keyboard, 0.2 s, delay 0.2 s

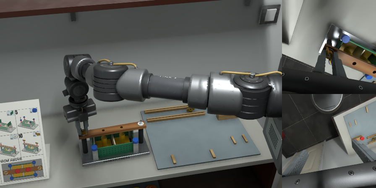R 604 615 1086, 0 100 0, -100 0 1, 110. L -229 934 1053, 0 100 0, 90 0 44, 16. Base. Camera 1066, 0 59 81, 100 1 0

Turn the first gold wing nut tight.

L> x16
